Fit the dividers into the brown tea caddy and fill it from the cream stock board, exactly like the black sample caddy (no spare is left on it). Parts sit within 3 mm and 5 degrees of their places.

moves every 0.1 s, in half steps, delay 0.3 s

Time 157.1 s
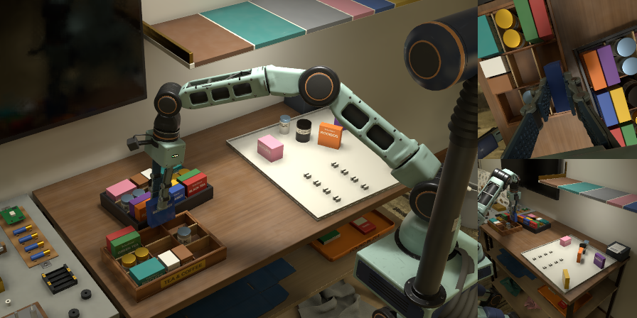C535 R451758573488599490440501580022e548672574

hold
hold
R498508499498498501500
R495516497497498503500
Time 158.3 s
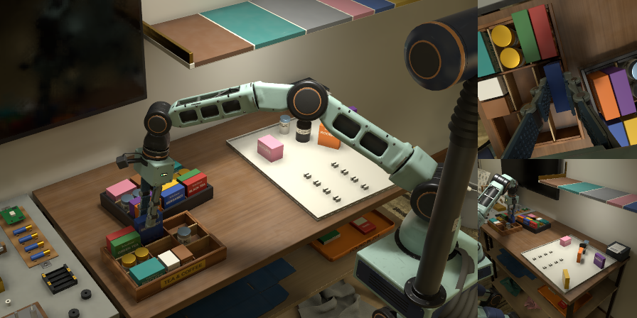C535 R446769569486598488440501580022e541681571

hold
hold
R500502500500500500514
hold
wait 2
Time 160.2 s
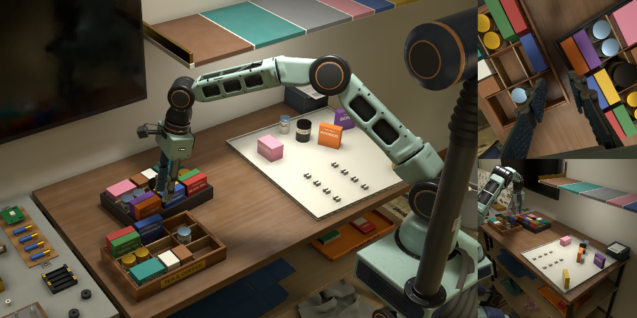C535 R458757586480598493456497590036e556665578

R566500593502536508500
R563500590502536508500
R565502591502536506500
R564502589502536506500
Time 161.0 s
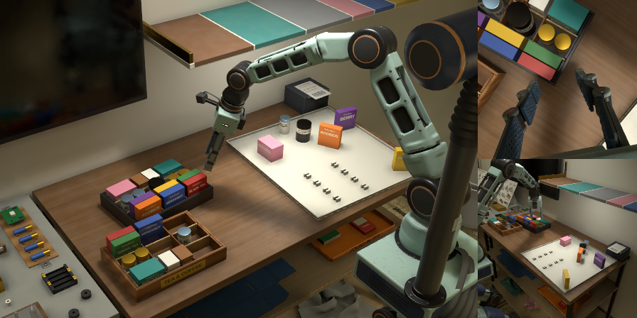C535 R486757626470595510509493599059e577652584

R567502591502538508500
R567502591504538507500
R563500592504536507500
R565500591502536508500
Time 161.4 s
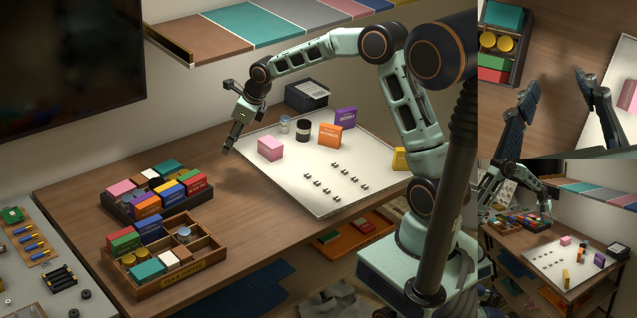C535 R500758646469593520537492593059e583650585

R567502591502536508500
R566502589504536505500
R564500589504536505500
R564502589502534508500
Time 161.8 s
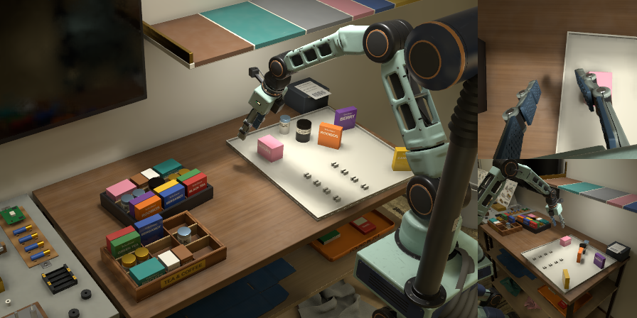C535 R514758666471591530562494578059e587651588

R565502591502532508500
R564504587504530505500
R562508588504530505500
R547516572504524505500
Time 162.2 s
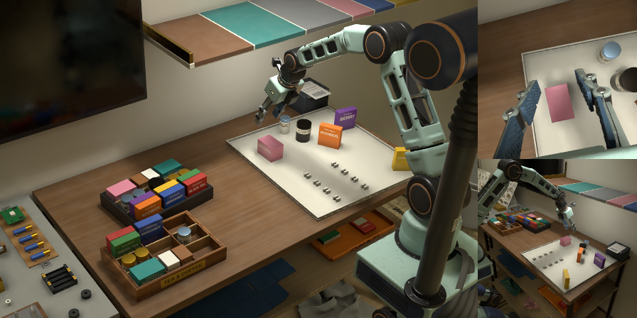C535 R529758686475589539581497559059e588654594

R530526552503516503500
R515524529502510501500
R505512511
hold
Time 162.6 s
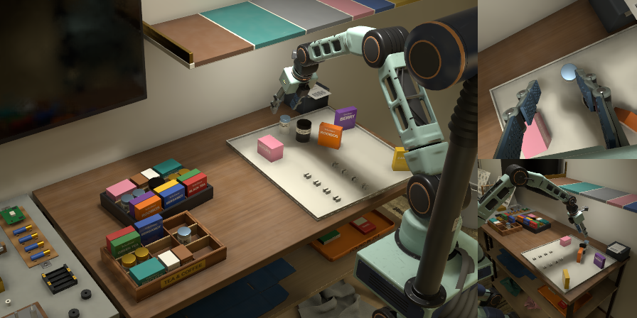C535 R542761704481587545592500540059e588661601

hold
hold
R501518504
R502534506
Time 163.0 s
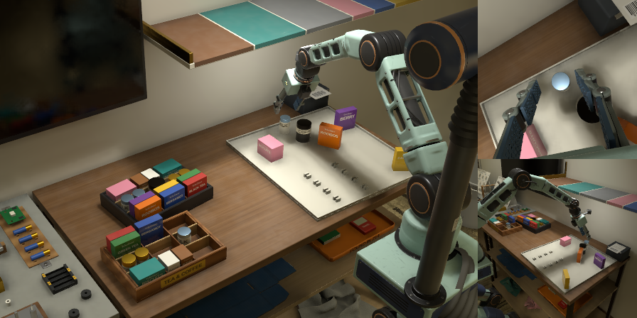C535 R544764708482587546593500536059e588663603

R500542508
R498538509501500502500
R498534509
R498524507
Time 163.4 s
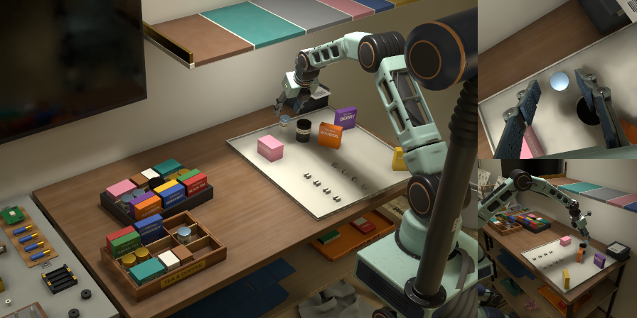C535 R544767709482587546593500536059e587665605

R499514502
hold
hold
R500500500500500500471
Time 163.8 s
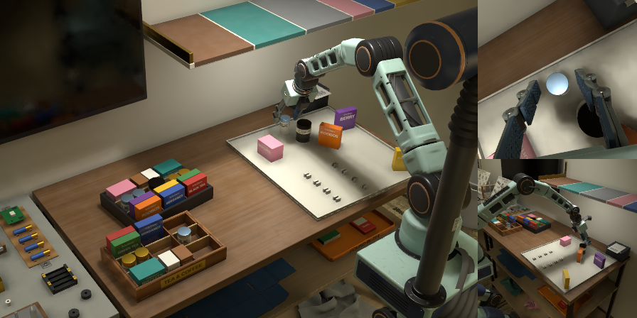C535 R543775710482587546593501536059e586670608

hold
hold
hold
hold
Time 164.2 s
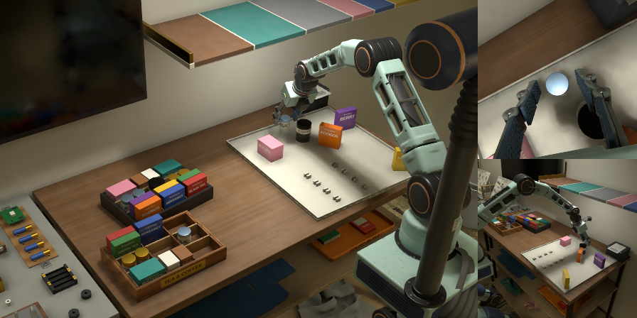C535 R543775710482587546593501536058e586670608

hold
R500494500
R500472500500500500496
R498446494
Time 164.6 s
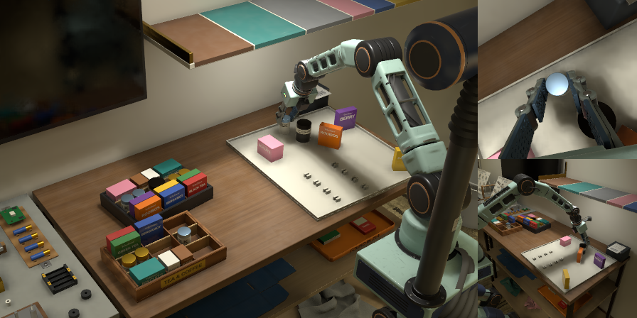C535 R543775710482587546593501536034e586670608

R491432471500506500500
R486434446500510500500
R481446422499514498500
R479460408498518499500
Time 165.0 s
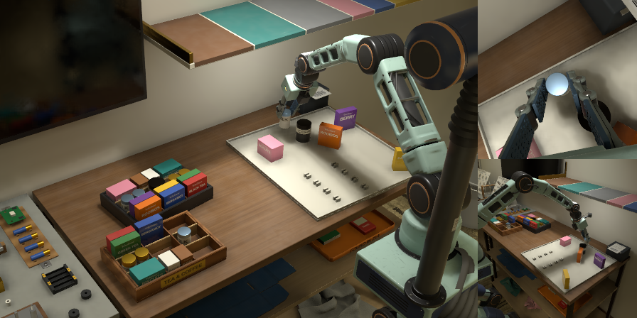C535 R543767709482587547594501535034e587667606

R474472401498520501500
R474476399498520501500
R474478401498520499500
R474478401499520498500
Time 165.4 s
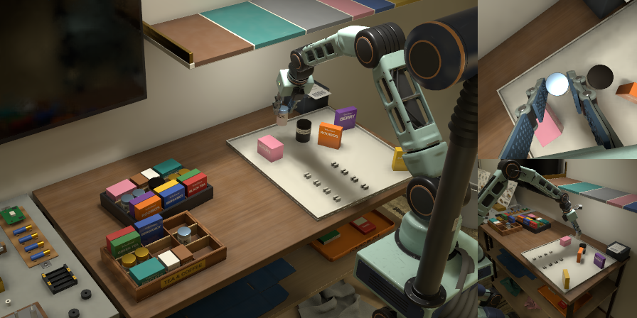C535 R539757692487587548597501524034e582654591

R474478399499520498500
R476478401498520499500
R474478399498520499500
R471480398499520498500
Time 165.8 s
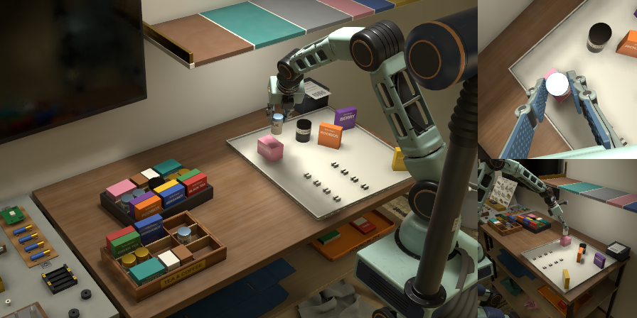C535 R533751669494586550600501510034e576646572

R470484400499520498500e500488446
R466486400498522501500e500492452
R462492401498522501500
R454498401499520498500
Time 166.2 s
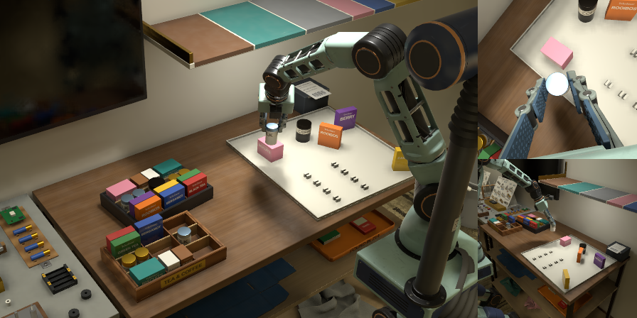C535 R528747648502587550600501495034e574642555

R451502406499520498500
R447506407498520499500
R442512411498520501500
R439518414500518500500
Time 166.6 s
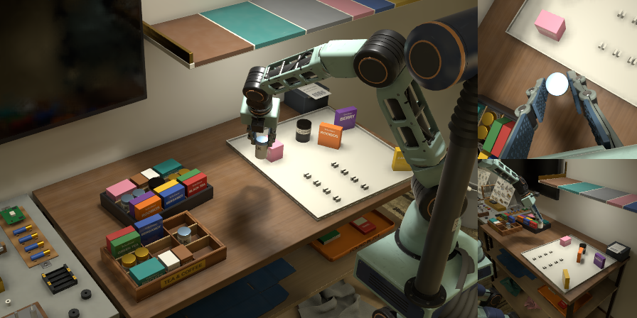C535 R519745626510587549598501480034e573641545

R437520417500518500500
R435522417498520501500
R436524419498520501500
R436524419500518500500
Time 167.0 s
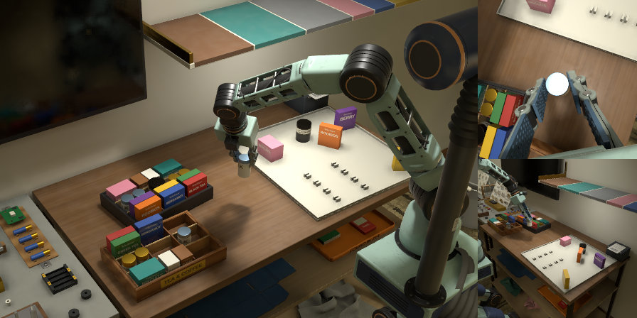C535 R506748607517587547594500465034e565646537

R436522419500518500500
R438522420498518501500
R442526426498516501500
R446532431500516500500
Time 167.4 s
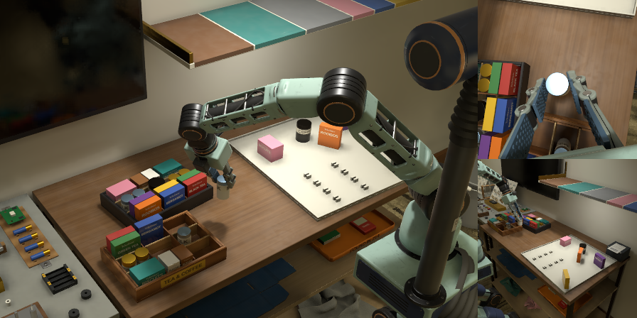C535 R492753589524587543587500451034e553656531

R459538448500512500500
R477536471
R488520489499502502500
hold
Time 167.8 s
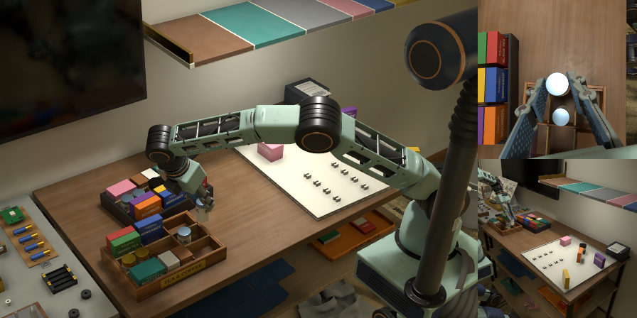C535 R480759573530587540580499440034e542670527

R500500500
hold
R500502500
R498506501501500498500
